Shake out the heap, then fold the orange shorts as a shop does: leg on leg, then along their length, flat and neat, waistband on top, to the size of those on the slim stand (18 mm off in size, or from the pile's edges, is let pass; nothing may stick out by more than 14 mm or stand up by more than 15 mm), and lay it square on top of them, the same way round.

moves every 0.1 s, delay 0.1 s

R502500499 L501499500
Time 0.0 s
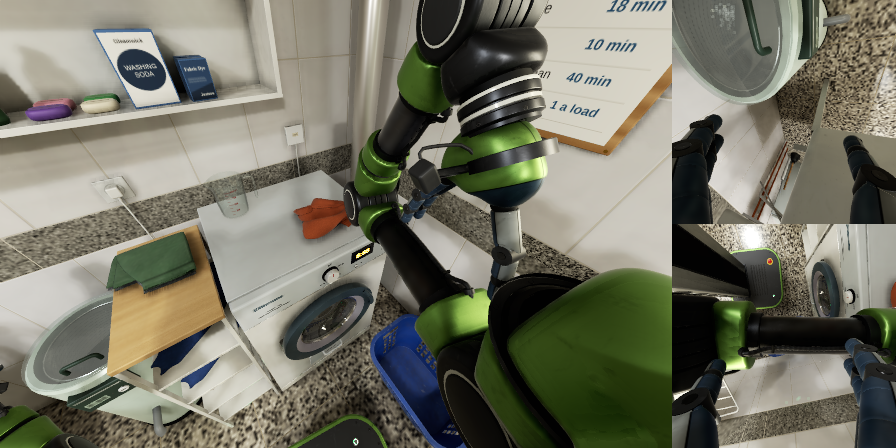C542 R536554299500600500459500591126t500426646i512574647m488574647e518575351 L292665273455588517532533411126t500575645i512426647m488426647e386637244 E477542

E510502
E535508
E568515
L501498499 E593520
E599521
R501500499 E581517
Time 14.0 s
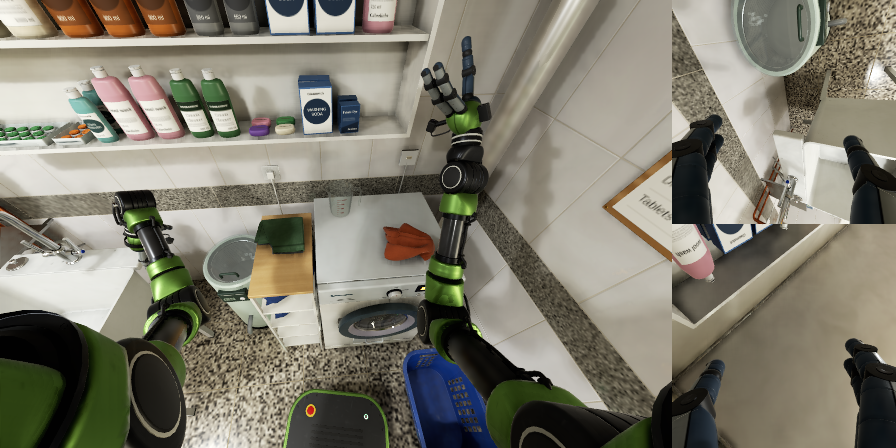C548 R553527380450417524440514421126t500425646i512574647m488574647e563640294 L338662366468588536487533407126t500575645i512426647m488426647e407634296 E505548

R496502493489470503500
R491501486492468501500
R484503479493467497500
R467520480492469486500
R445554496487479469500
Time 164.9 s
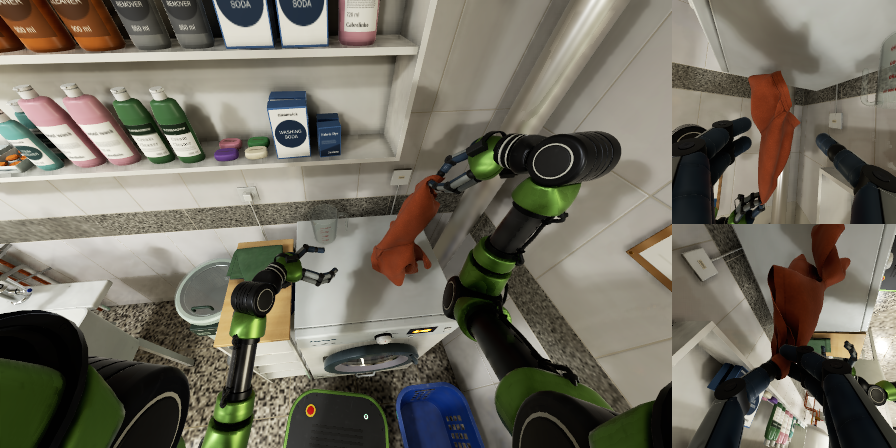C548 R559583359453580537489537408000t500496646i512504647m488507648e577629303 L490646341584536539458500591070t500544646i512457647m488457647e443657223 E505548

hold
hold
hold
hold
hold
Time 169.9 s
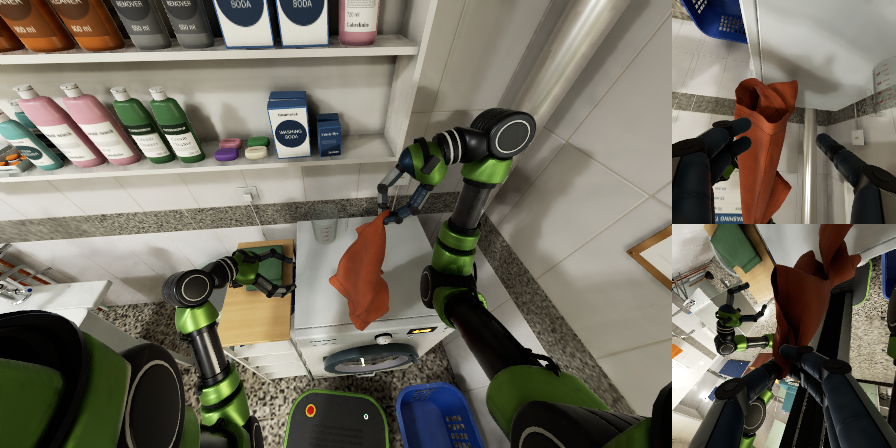C548 R523581328447577463585543469000t500497646i512504647m488507648e564625309 L465638326582555515481501598070t500544646i512457647m488457647e449659236 E505548

R500499498500499500500
hold
hold
hold
hold
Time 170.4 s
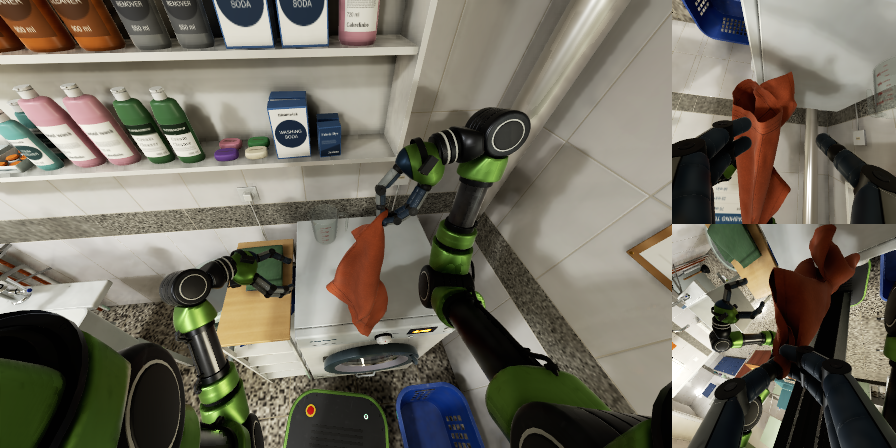C548 R522581327448577462585543471000t500497646i512504647m488507648e563624310 L464638326582555515482501598070t500544646i512457647m488457647e448659237 E505548

R501499499
hold
hold
hold
hold
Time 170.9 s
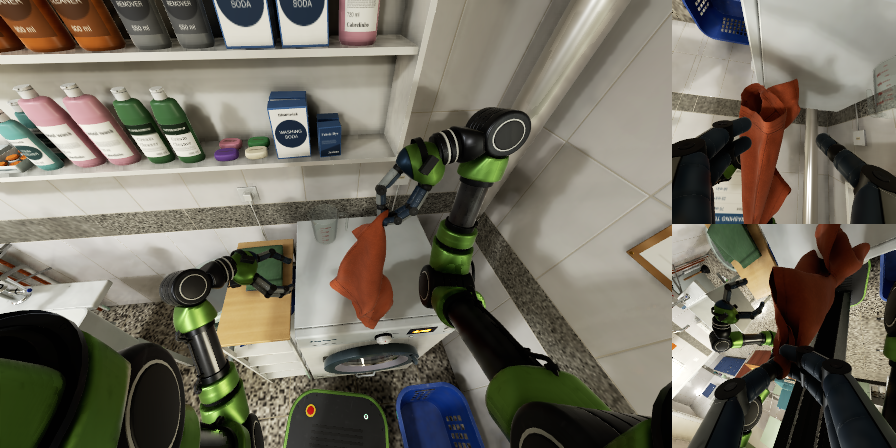C548 R523580328448577462585543471000t500497646i512504647m488507648e563624310 L464638326582555515482501598070t500544646i512457647m488457647e448659237 E505548

R500500498
hold
hold
hold
hold
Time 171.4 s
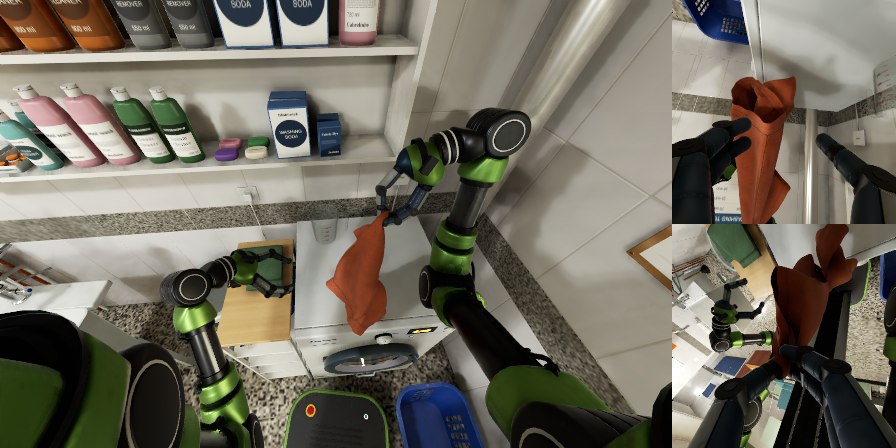C548 R523581327448577462585543471000t500497646i512504647m488507648e563625310 L464638326582555515482501598070t500544646i512457647m488457647e449659237 E505548

hold
hold
hold
hold
hold
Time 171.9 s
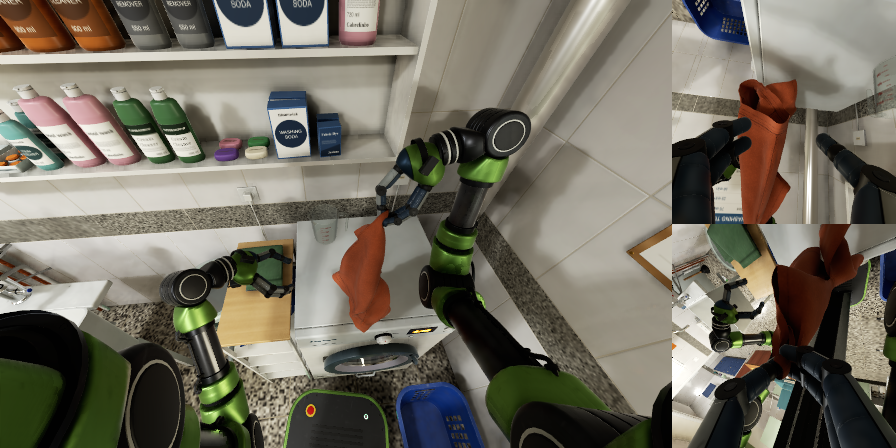C548 R523581327448577462585543471000t500497646i512504647m488507648e563625310 L464638326582555515482501598070t500544646i512457647m488457647e449659237 E505548

hold
hold
hold
hold
hold
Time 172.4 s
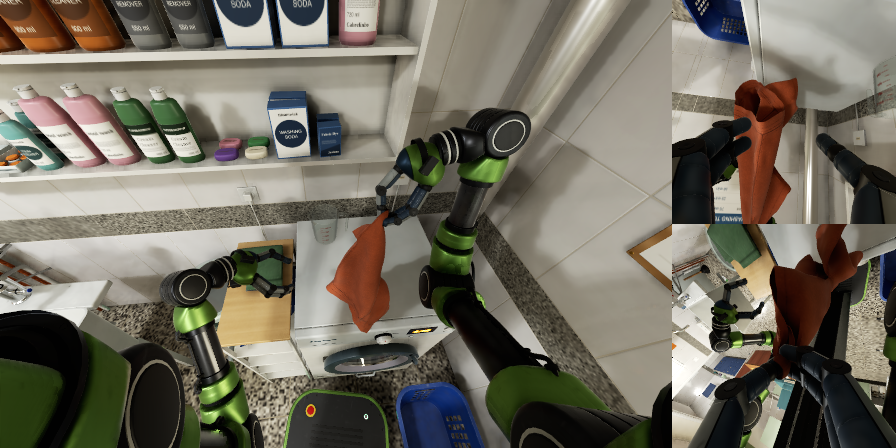C548 R523581327448577462585543471000t500497646i512504647m488507648e563625310 L464638326582555515482501598070t500544646i512457647m488457647e449659237 E505548

hold
hold
hold
hold
hold
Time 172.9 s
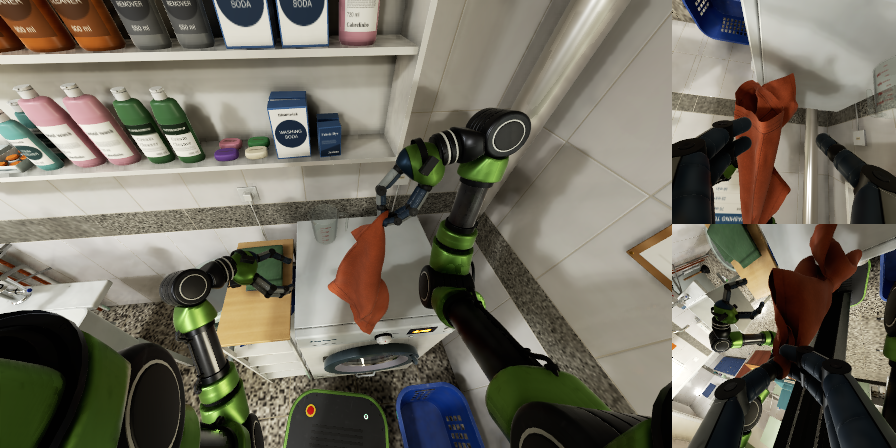C548 R523581327448577462585543471000t500497646i512504647m488507648e563625310 L464638326582555515482501598070t500544646i512457647m488457647e449659237 E505548

hold
hold
hold
hold
hold
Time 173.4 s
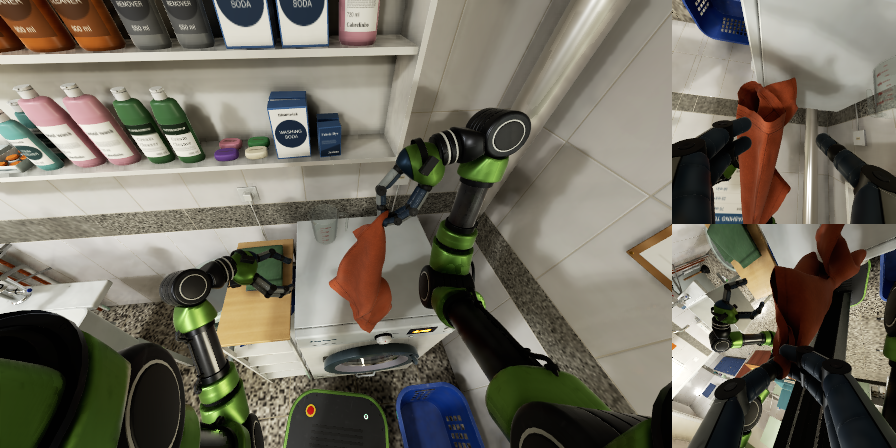C548 R523581327448577462585543471000t500497646i512504647m488507648e563625310 L464638326582555515482501598070t500544646i512457647m488457647e449659237 E505548

hold
hold
hold
hold
hold
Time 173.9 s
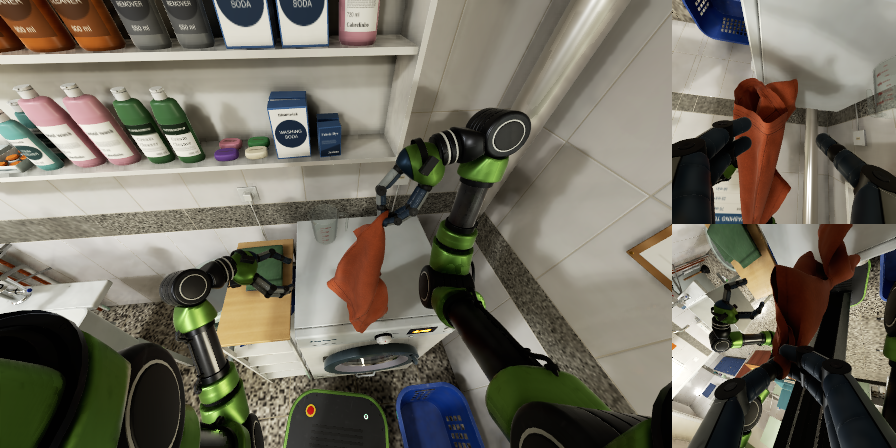C548 R523581327448577462585543471000t500497646i512504647m488507648e563625310 L464638326582555515482501598070t500544646i512457647m488457647e449659237 E505548

hold
hold
hold
hold
hold
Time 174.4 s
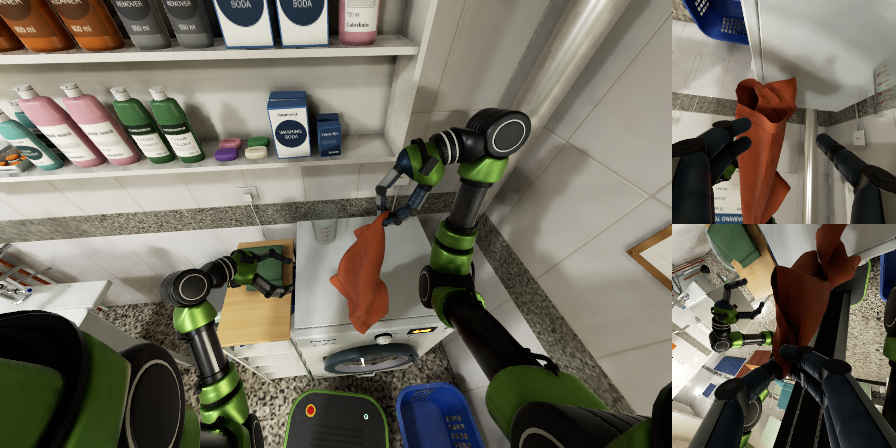C548 R523581327448577462585543471000t500497646i512504647m488507648e563625310 L464638326582555515482501598070t500544646i512457647m488457647e449659237 E505548

hold
hold
hold
hold
hold
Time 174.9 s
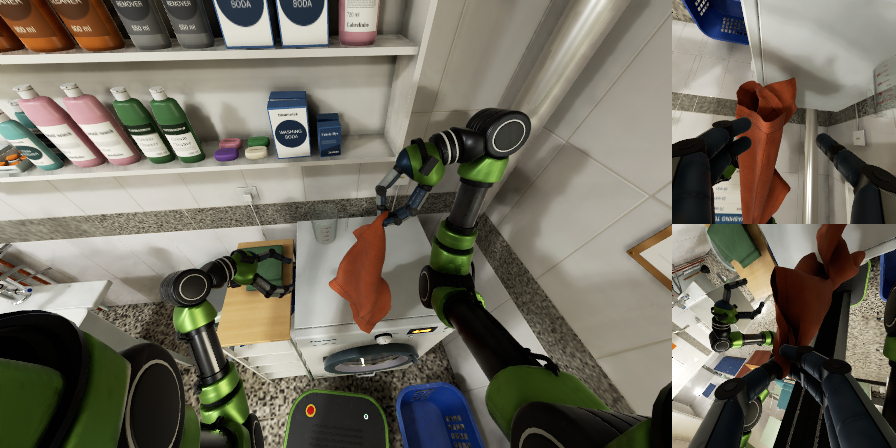C548 R523581327448577462585543471000t500497646i512504647m488507648e563625310 L464638326582555515482501598070t500544646i512457647m488457647e449659237 E505548

hold
hold
hold
hold
hold
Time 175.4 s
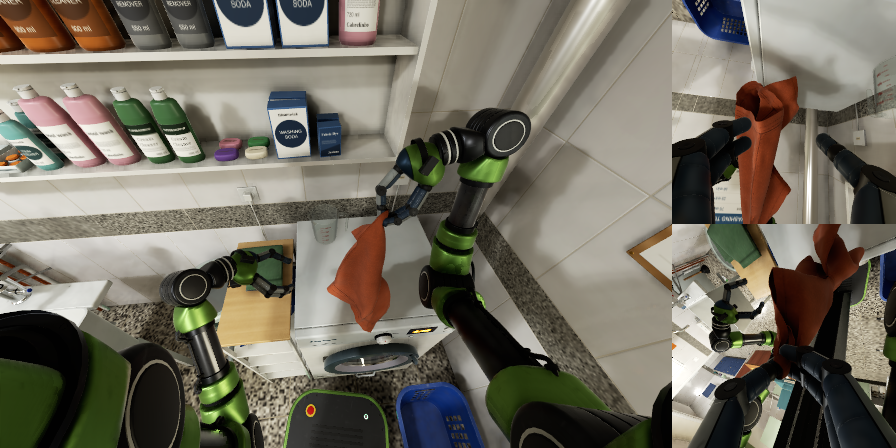C548 R523581327448577462585543471000t500497646i512504647m488507648e563625310 L464638326582555515482501598070t500544646i512457647m488457647e449659237 E505548

hold
hold
hold
hold
hold
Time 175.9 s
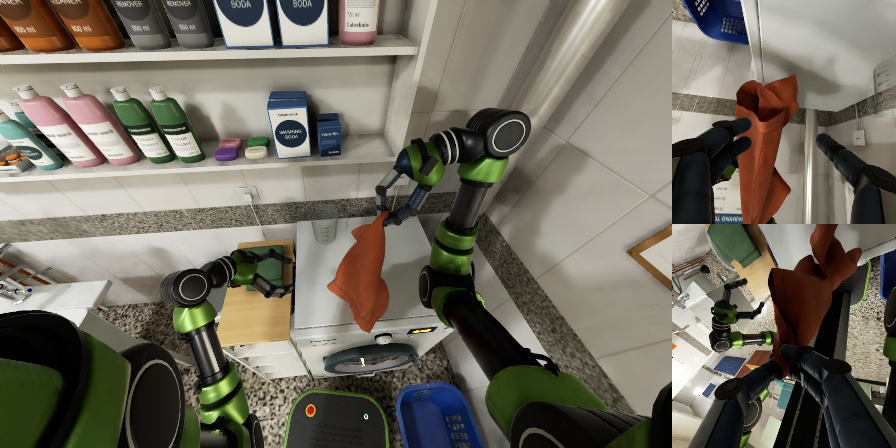C548 R523581327448577462585543471000t500497646i512504647m488507648e563625310 L464638326582555515482501598070t500544646i512457647m488457647e449659237 E505548

hold
hold
hold
hold
hold
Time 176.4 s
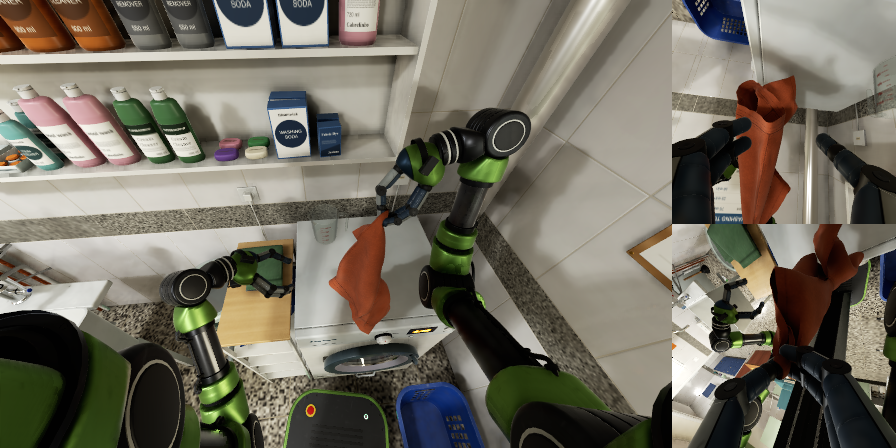C548 R523581327448577462585543471000t500497646i512504647m488507648e563625310 L464638326582555515482501598070t500544646i512457647m488457647e449659237 E505548

hold
hold
hold
hold
hold
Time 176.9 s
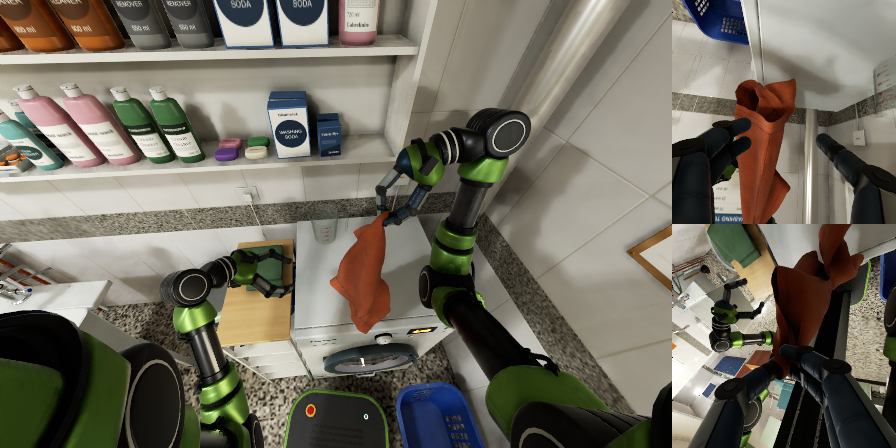C548 R523581327448577462585543471000t500497646i512504647m488507648e563625310 L464638326582555515482501598070t500544646i512457647m488457647e449659237 E505548

L512500497499503499500
L525500496498506499500
L536500494497508498500
L540499494497508499500
L541499493498508499500
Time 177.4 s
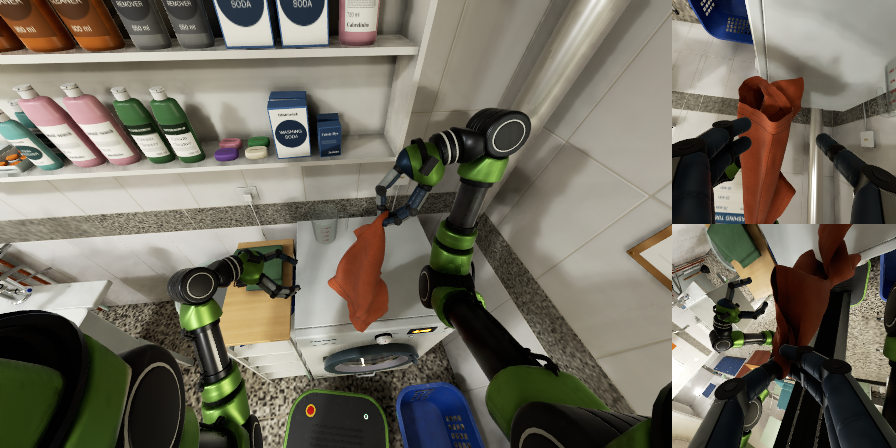C548 R523581327448577462585543471000t500497646i512504647m488507648e563625310 L471638325583555509488503599070t500544646i512457647m488457647e448659237 E505548

L541499493498507500500
L541499493497507501500
L540499493497506502500
L534502495498503503500
R500499499 L526507498500500503500
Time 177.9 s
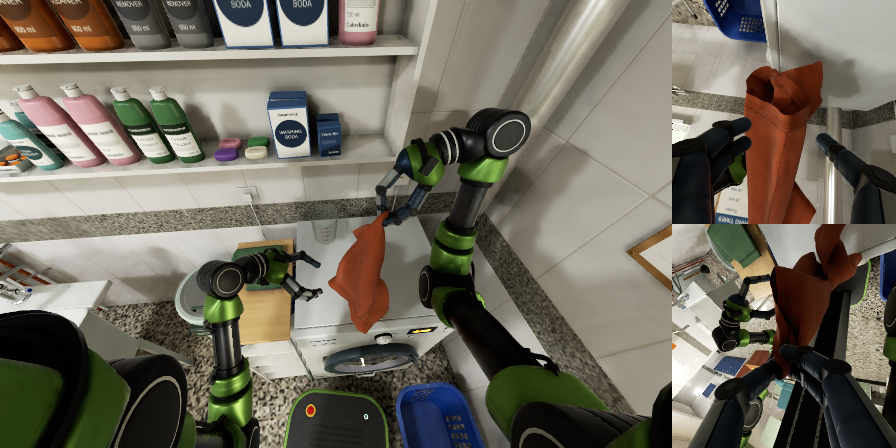C548 R523581327448577462585543471000t500497646i512504647m488507648e563625310 L486638323583556499496507600070t500544646i512457647m488457647e446659238 E505548

L520510500502497503500
L517511500503496503500
L516512500503495503500
L515512500503494503500
L515512501503494503500
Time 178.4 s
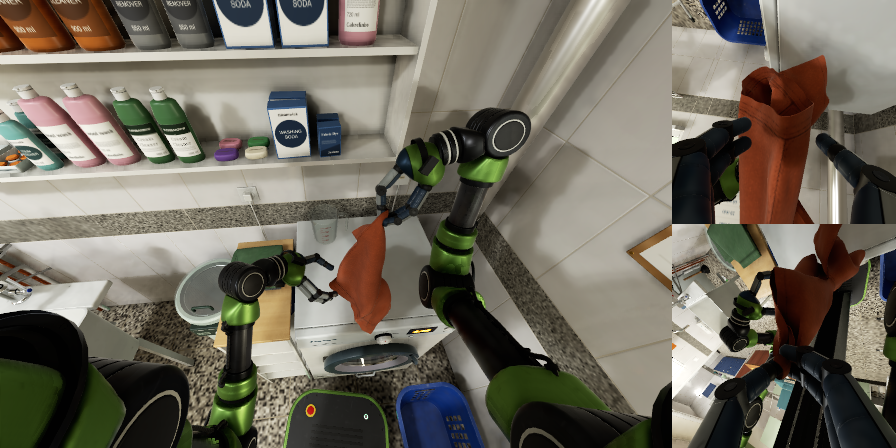C548 R523581327448577462585543471000t500497646i512504647m488507648e563625310 L494642323581559502494505600070t500544646i512457647m488457647e444659235 E505548

L514512500503494504500
L511508500503495503500
hold
hold
hold
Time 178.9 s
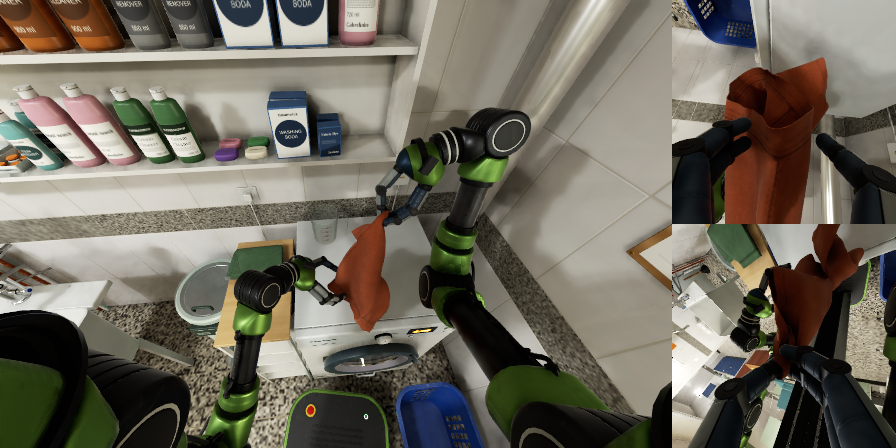C548 R523581327448577462585543471000t500497646i512504647m488507648e563625310 L499646324578562510486501599070t500544646i512457647m488457647e441658230 E505548

hold
hold
hold
hold
hold
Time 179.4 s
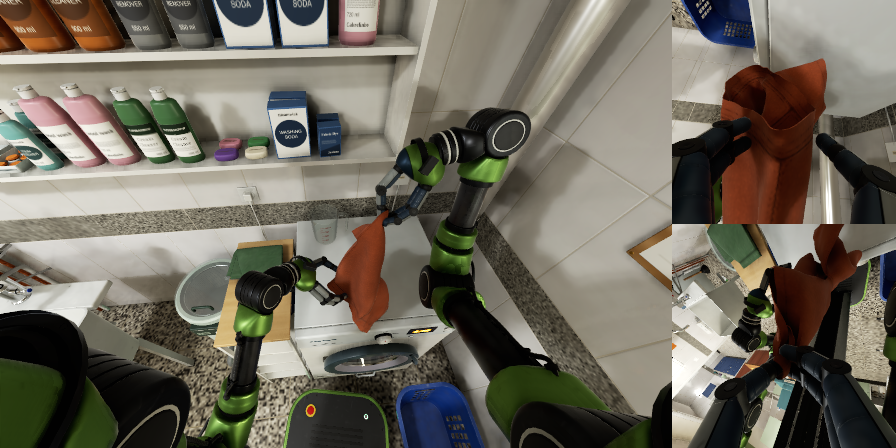C548 R523581327448577462585543471000t500497646i512504647m488507648e563625310 L499646324578562510486501599070t500544646i512457647m488457647e441658230 E505548

hold
hold
hold
hold
hold
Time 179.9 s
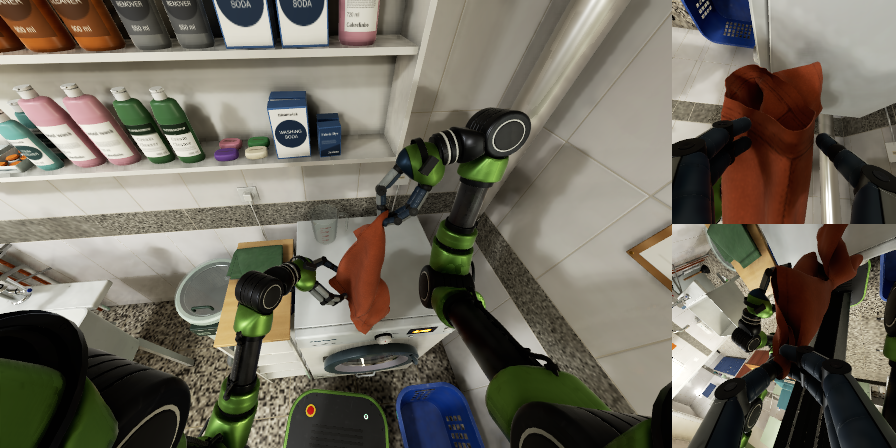C548 R523581327448577462585543471000t500497646i512504647m488507648e563625310 L499646324578562510486501599070t500544646i512457647m488457647e441658230 E505548

hold
hold
hold
hold
hold
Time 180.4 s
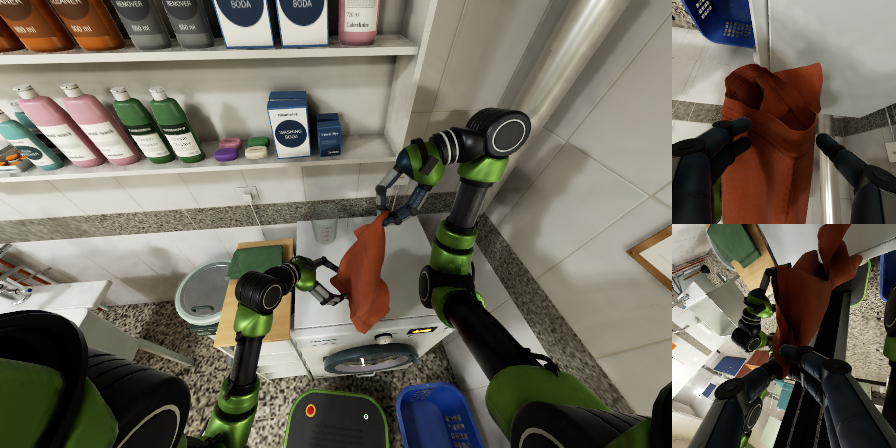C548 R523581327448577462585543471000t500497646i512504647m488507648e563625310 L499646324578562510486501599070t500544646i512457647m488457647e441658230 E505548

hold
hold
hold
hold
hold
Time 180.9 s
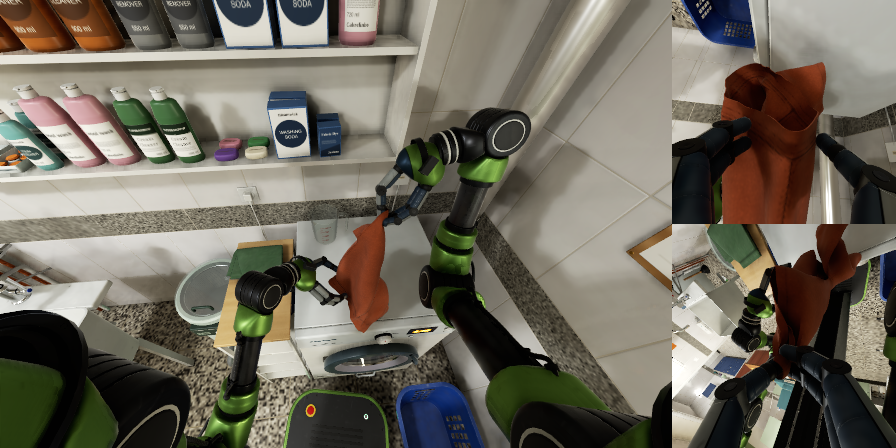C548 R523581327448577462585543471000t500497646i512504647m488507648e563625310 L499646324578562510486501599070t500544646i512457647m488457647e441658230 E505548

hold
hold
hold
hold
hold
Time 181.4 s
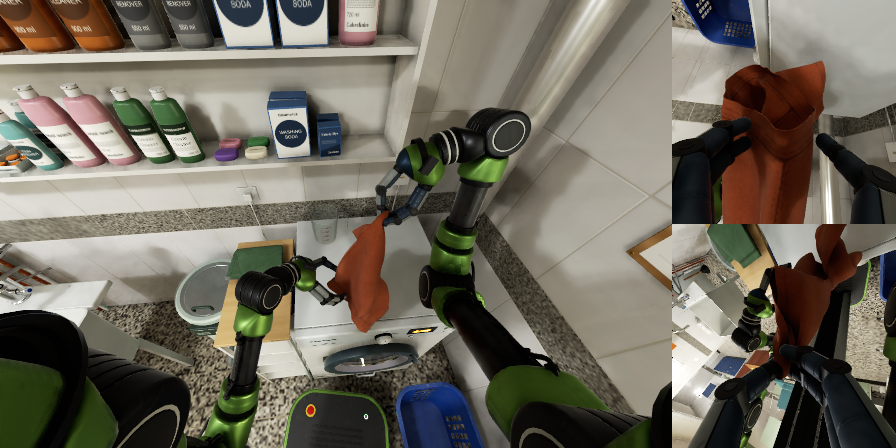C548 R523581327448577462585543471000t500497646i512504647m488507648e563625310 L499646324578562510486501599070t500544646i512457647m488457647e441658230 E505548

hold
hold
hold
hold
hold
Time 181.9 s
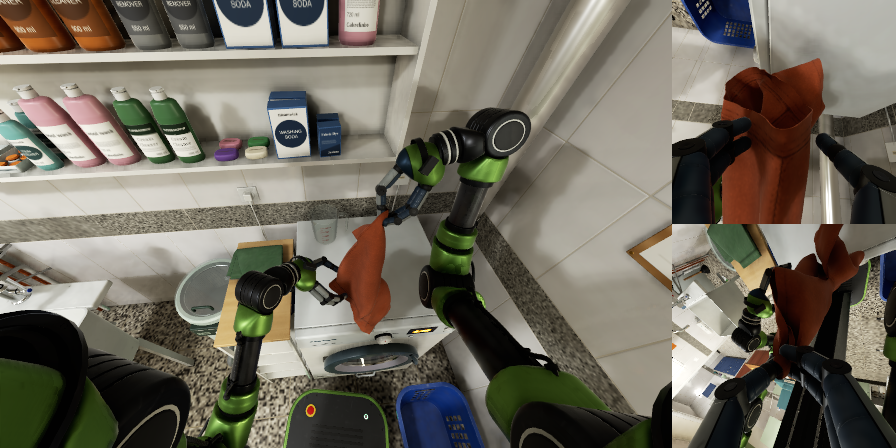C548 R523581327448577462585543471000t500497646i512504647m488507648e563625310 L499646324578562510486501599070t500544646i512457647m488457647e441658230 E505548

hold
hold
hold
L500499497t500497500i500503500m500503500
L500500495t500495500i500505500m500505500
Li500505500
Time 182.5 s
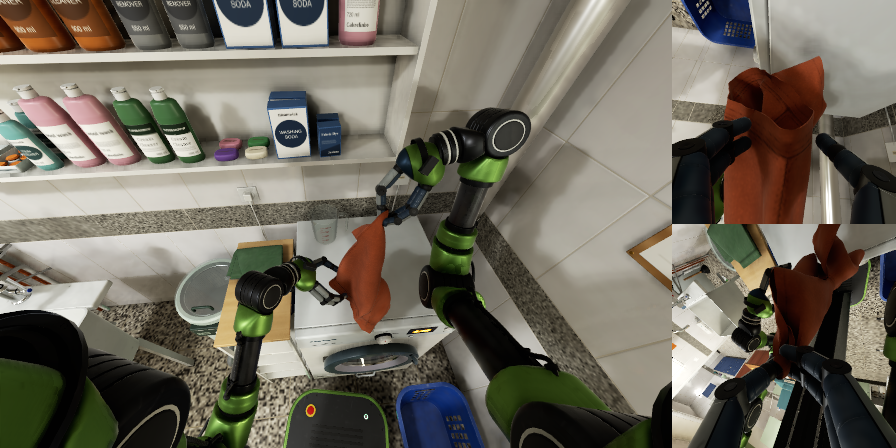C548 R523581327448577462585543471000t500497646i512504647m488507648e563625310 L499646324578562510486501599067t500543646i512458647m488458647e441658230 E505548

Lt500495500i500505500m500505500
Lt500495500i500505500m500505500
Lt500495500i500505500m500505500
Lt500495500i500505500m500505500
Lt500495500i500505500m500505500
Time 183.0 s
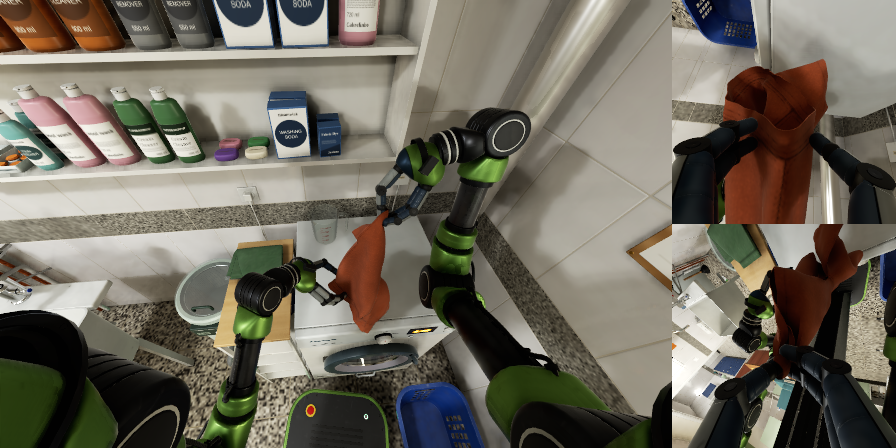C548 R523581328448577462585543471000t500497646i512504647m488507648e563625310 L499646323578562510486501599053t500535646i512465647m488465647e441658229 E505548

Lt500495500i500505500m500505500
Lt500495500i500505500m500505500
Lt500495500i500505500m500506500
L500499499t500495500i500505500m500506500
Lt500495500i500505500m500506500
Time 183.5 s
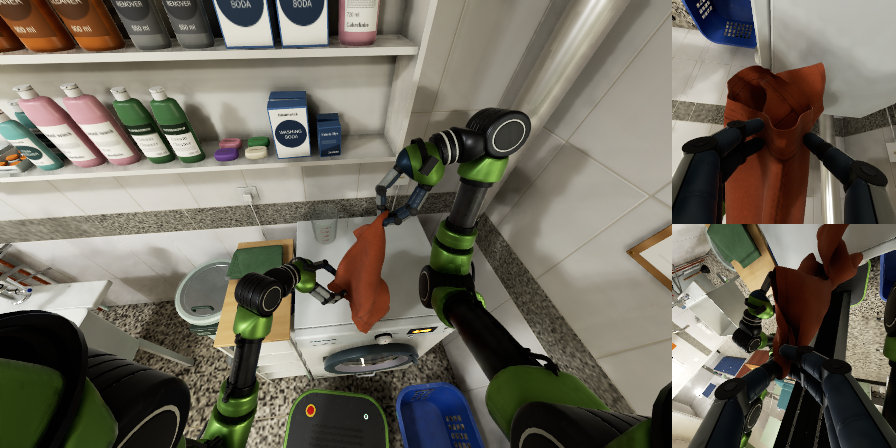C548 R523581327448577462585543471000t500497646i512504647m488507648e563625310 L499646323578562510486501599039t500528646i512472647m488472647e441658229 E505548

Lt500495500i500505500m500506500
Lt500495500i500505500m500506500
Lt500495500i500505500m500506500
Lt500495500i500505500m500506500
Lt500495500i500505500m500506500
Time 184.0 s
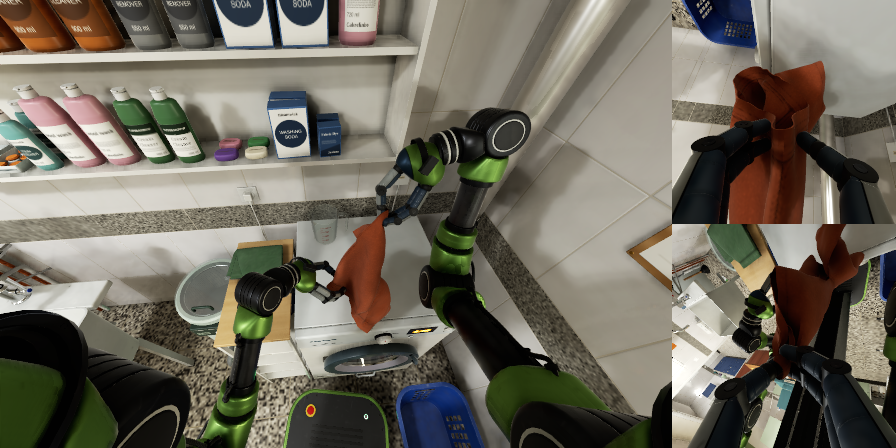C548 R523581327448577462585543471000t500497646i512504647m488507648e563625310 L499646323578562510486501599023t500521646i512479647m488481647e441658229 E505548

Lt500495500i500505500m500506500
Lt500495500i500505500m500506500
Lt500495500i500505500m500506500
Lt500495500i500505500m500506500
Lt500495500i500505500m500506500
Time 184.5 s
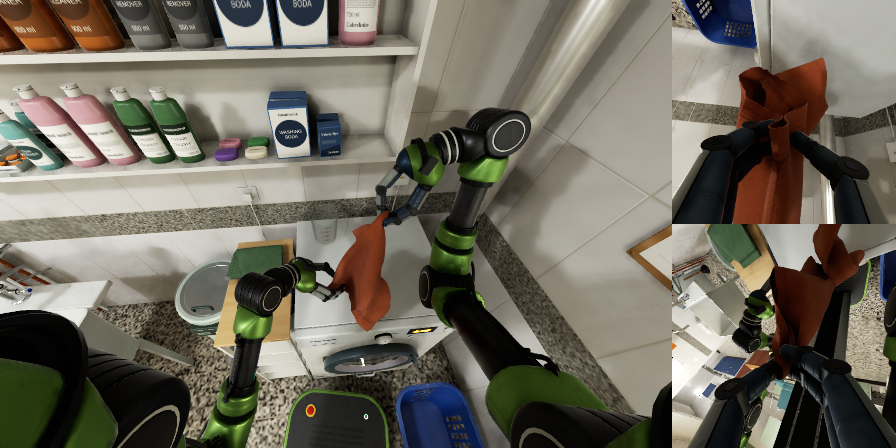C548 R523581327448577462585543471000t500497646i512504647m488507648e563625310 L499646323578562510486501599009t500513646i512486647m488489647e441658229 E505548

Lt500495500i500505500m500506500
Lt500494500i500505500m500506500
Lt500494500i500506500m500507499
Lt500495499i500506499
Lt500498498i500508499m500505498
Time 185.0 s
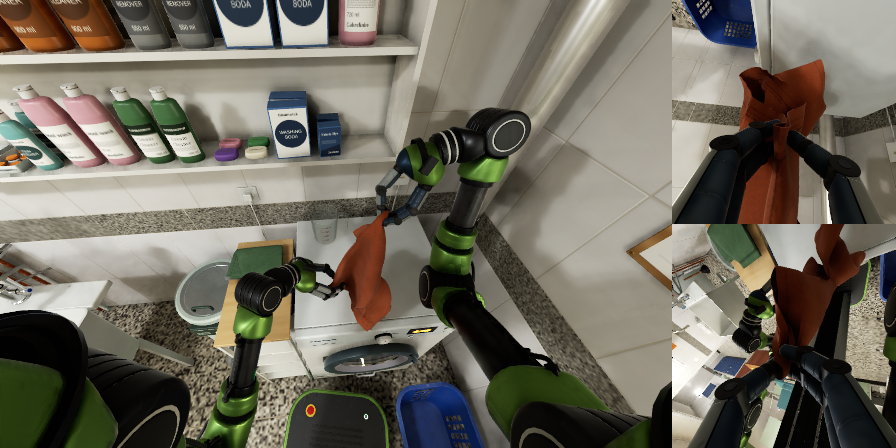C548 R523581327448577462585543471000t500497646i512504647m488507648e563625310 L499646323578562510486501599001t500510647i512491648m488493649e441658229 E505548

Li500509499
Lt500497498
Lt500483492i500511494m500514493
Lt500471484i500518488m500522488
Lt500462476i500525483m500529483
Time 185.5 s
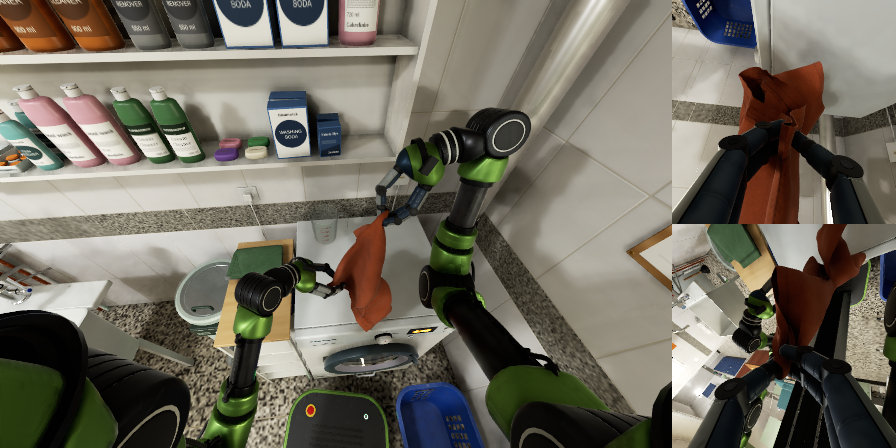C548 R523581327448577462585543471000t500497646i512504647m488507648e563625310 L499646323578562510486501599000t500512647i512495648m488495648e441658229 E505548

Lm500529483
Lt500464477
hold
hold
hold
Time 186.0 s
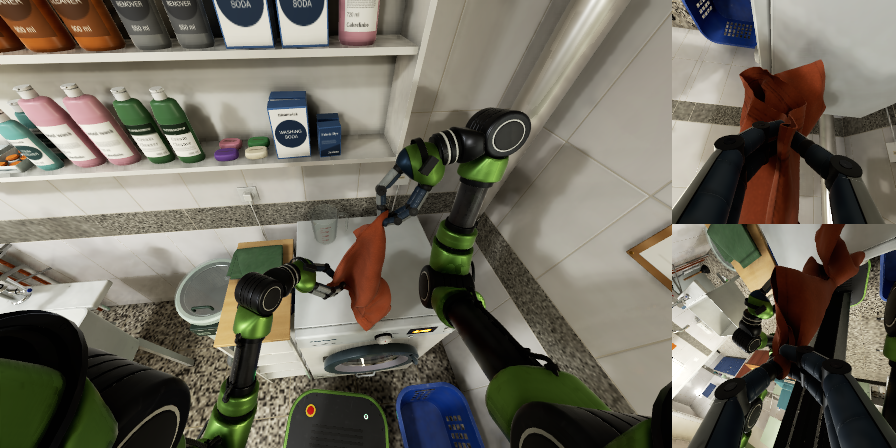C548 R523581327448577462585543471000t500497646i512504647m488507648e563625310 L499646323578562510486501599000t500510646i512494647m488495648e441658229 E505548

hold
hold
hold
hold
hold
hold
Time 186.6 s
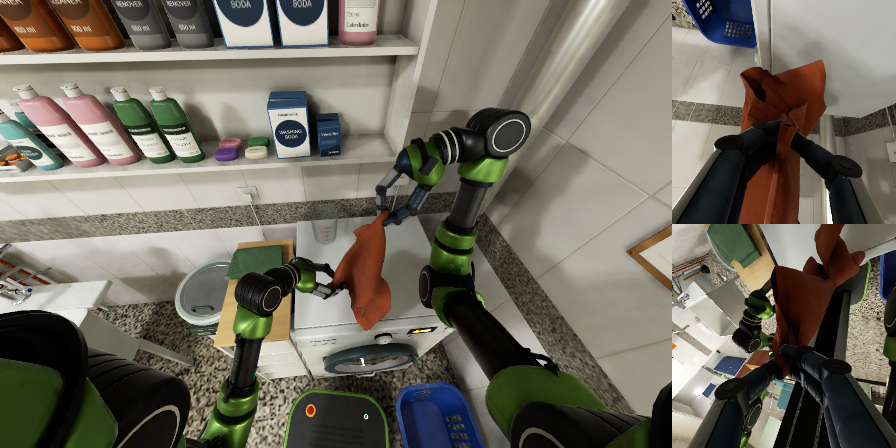C548 R523581327448577462585543471000t500497646i512504647m488507648e563625310 L499646323578562510486501599000t500510646i512494647m488495648e441658229 E505548

hold
hold
hold
hold
hold
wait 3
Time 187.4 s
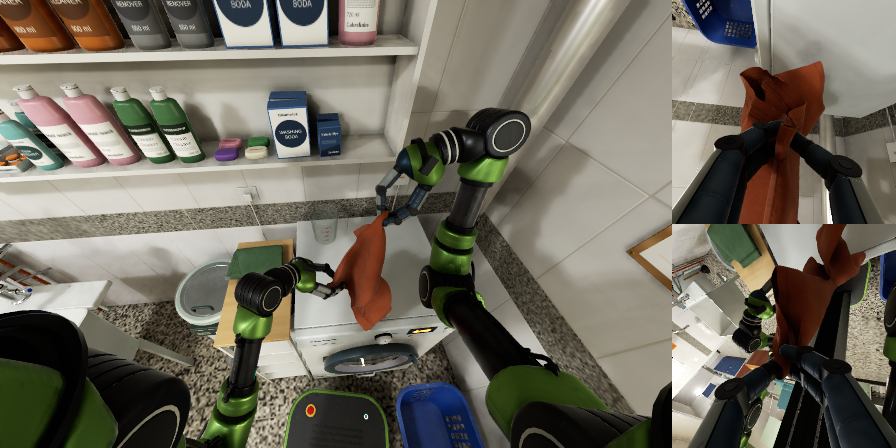C548 R523581327448577462585543471000t500497646i512504647m488507648e563625310 L499646323578562510486501599000t500510646i512494647m488495648e441658229 E505548

hold
hold
hold
hold
hold
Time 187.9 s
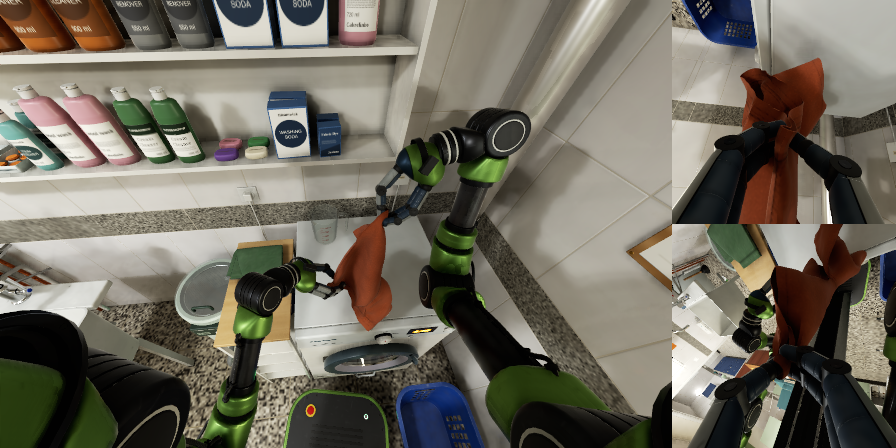C548 R523581327448577462585543471000t500497646i512504647m488507648e563625310 L499646323578562510486501599000t500510646i512494647m488495648e441658229 E505548

hold
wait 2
R509499501500505500500 L502493501499503501500
R518499502499511499500 L504487503497506501500
R526499504499516499500 L506481506496507503500
R530499505498518499500 L507479506496506505500
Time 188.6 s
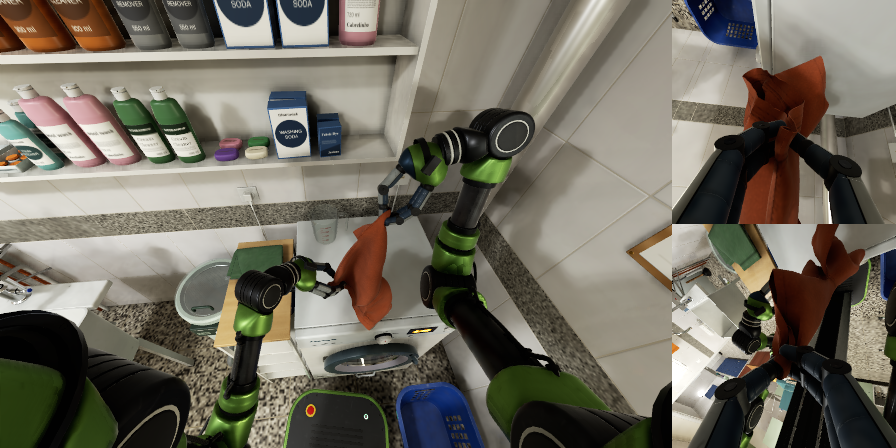C548 R526581328446577465584543466000t500497646i512504647m488507648e567625309 L500644324578563507489503599000t500510646i512494647m488495648e443659236 E505548

R531499505498518499500 L507477506496504508500
R530499505498518499500 L507476506497503510500
R530499505498518499500 L507476506497502511500
R529499505498518498500 L507477506498501512500
R530499505498518498500 L508477506499499513500
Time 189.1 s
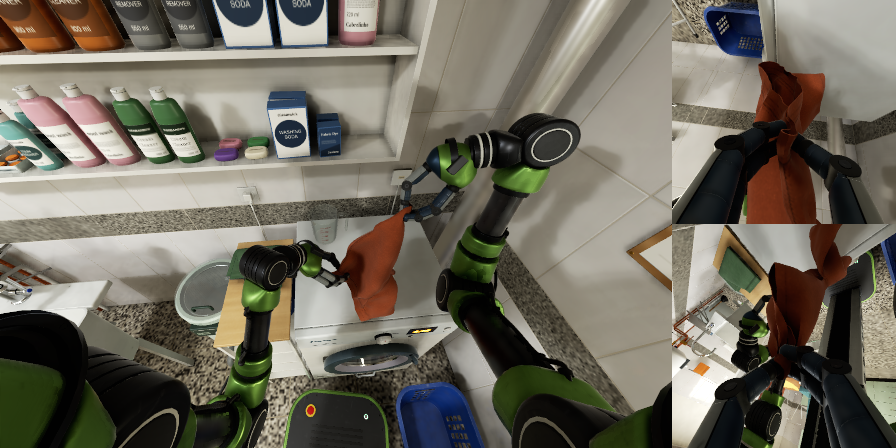C548 R537581331440577476574541446000t500496646i512504647m488507648e576626306 L503636326570571500494506600000t500510646i512494647m488495648e448659255 E505548

R530499505498518498500 L508477506500497513500
R530499505498518499500 L508476505501496513500
R529499505498518499500 L507476504503495512500
R529499505498518499500 L507477504504495511500
R529499504498518498500 L507477504506495510500
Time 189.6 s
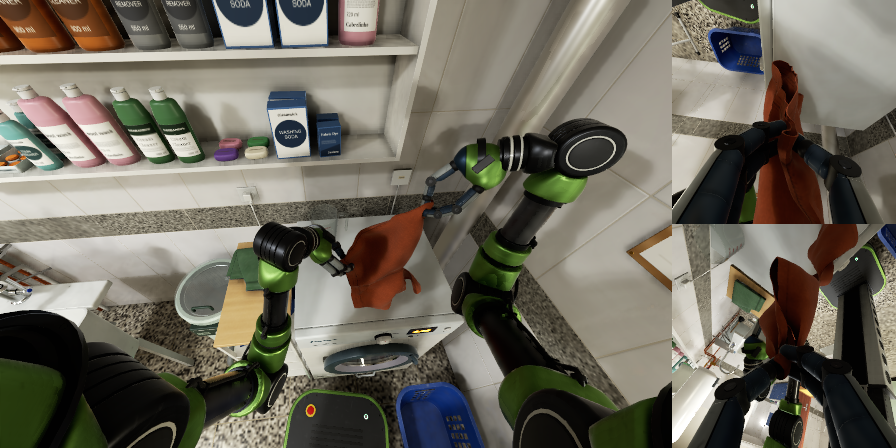C548 R548581334437577489559538429000t500496646i512504647m488507648e584626303 L505628329557582503489504599000t500510646i512494647m488495648e458655271 E505548

R530501504498518498500 L509477504507495509500
R532502504499518498500 L511477503509495508500
R534504504499518498500 L513477502510496507500
R535504504498518499500 L514478501510496506500
R535504503498518499500 L514478501509497505500
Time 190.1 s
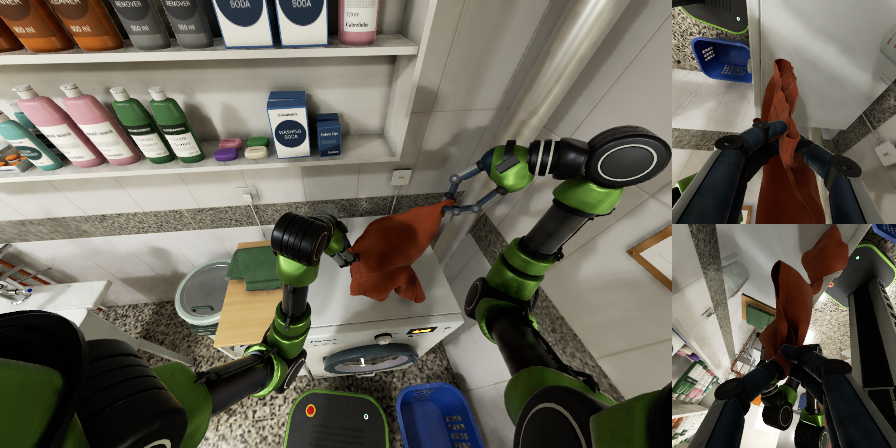C548 R561582337438578502541535416000t500496646i512504647m488507648e591626298 L509619331547587515483493598000t500510646i512494647m488495648e468651277 E505548

R535504503498517499500 L514478502508497505500
R534505503498517498500 L514477502508498506500
R534505504498517498500 L514477502508498507500
R534505504498518498500 L514477502508498508500
R534504504498518498500 L514478502507498508500
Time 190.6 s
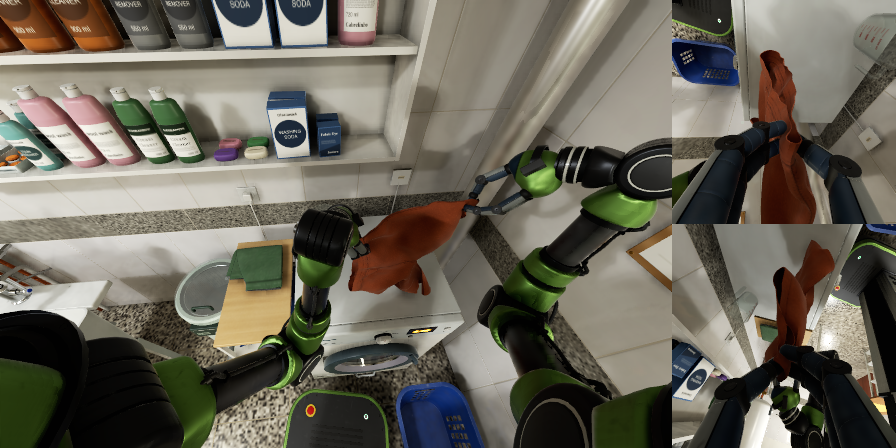C548 R574584339441579514521532408000t500497646i512504647m488507648e597627294 L515611333539588526480480596000t500510646i512495647m488495648e478646280 E505548

R535504504498518498500 L514477502506498508500
R532504503499517498500 L514478502506497508500
R524503502499512499500 L510483501504498506500
hold
hold
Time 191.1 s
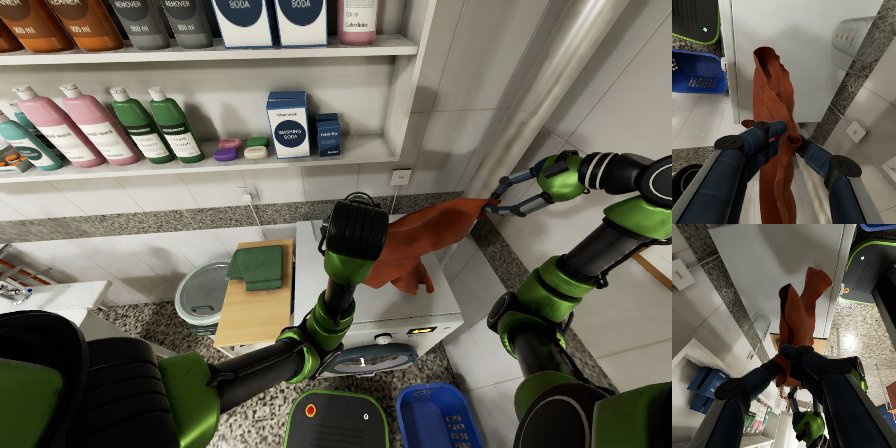C548 R586585341446581524503530405000t500497646i512504647m488507648e600628291 L519604334530590533480472594000t500510646i512495646m488495648e487641282 E505548

hold
hold
hold
hold
hold
